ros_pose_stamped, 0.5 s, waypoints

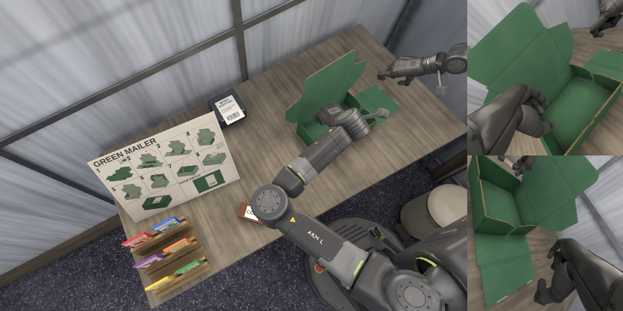R 548 -288 95, 24 -3 -97, 67 73 14, 29, tips 16 16 107, 16 78 108, 6 43 74, -10 40 66, -21 39 60. L 492 10 129, -1 -5 -100, -98 22 0, 27, tips 14 -24 126, 20 -72 128, 4 -60 122, -12 -63 120, -27 -66 109. Base. Camera 178 430 1008, 39 -8 -92, -44 -89 -11
right_pose: {position: {x: 0.5485, y: -0.2883, z: 0.0951}, orientation: {x: 0.366, y: 0.923, z: 0.028, w: 0.119}}
right_gripper: {position: 0.0289}
right_thumb: {thumb_x: 0.0156, thumb_y: 0.0165, thumb_z: 0.1071}
right_index: {index_x: 0.0161, index_y: 0.0776, index_z: 0.1077}
right_middle: {middle_x: 0.0063, middle_y: 0.0432, middle_z: 0.0744}
right_ring: {ring_x: -0.0097, ring_y: 0.0404, ring_z: 0.0661}
right_little: {little_x: -0.0213, little_y: 0.0392, little_z: 0.0598}
left_pose: {position: {x: 0.4922, y: 0.0103, z: 0.1289}, orientation: {x: 0.624, y: -0.781, z: 0.017, w: 0.019}}
left_gripper: {position: 0.0274}
left_thumb: {thumb_x: 0.0145, thumb_y: -0.0237, thumb_z: 0.1258}
left_index: {index_x: 0.0202, index_y: -0.0720, index_z: 0.1276}
left_middle: {middle_x: 0.0039, middle_y: -0.0603, middle_z: 0.1223}
left_ring: {ring_x: -0.0120, ring_y: -0.0626, ring_z: 0.1202}
left_little: {little_x: -0.0271, little_y: -0.0664, little_z: 0.1088}
base: {forward: 0.0000, left: 0.0000, turn_left: 0.000}

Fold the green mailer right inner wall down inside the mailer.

right_pose: {position: {x: 0.5484, y: -0.2884, z: 0.0950}, orientation: {x: 0.366, y: 0.922, z: 0.028, w: 0.119}}
right_gripper: {position: 0.0291}
right_thumb: {thumb_x: 0.0157, thumb_y: 0.0163, thumb_z: 0.1071}
right_index: {index_x: 0.0162, index_y: 0.0777, index_z: 0.1077}
right_middle: {middle_x: 0.0063, middle_y: 0.0433, middle_z: 0.0748}
right_ring: {ring_x: -0.0097, ring_y: 0.0405, ring_z: 0.0661}
right_little: {little_x: -0.0216, little_y: 0.0395, little_z: 0.0591}
left_pose: {position: {x: 0.4922, y: 0.0102, z: 0.1289}, orientation: {x: 0.624, y: -0.781, z: 0.017, w: 0.019}}
left_gripper: {position: 0.0706}
left_thumb: {thumb_x: 0.0153, thumb_y: 0.0119, thumb_z: 0.1231}
left_index: {index_x: 0.0156, index_y: -0.1061, index_z: 0.1242}
left_middle: {middle_x: 0.0064, middle_y: -0.0425, middle_z: 0.0762}
left_ring: {ring_x: -0.0099, ring_y: -0.0394, ring_z: 0.0696}
left_little: {little_x: -0.0215, little_y: -0.0389, little_z: 0.0614}
base: {forward: 0.0001, left: 0.0001, turn_left: 0.000}
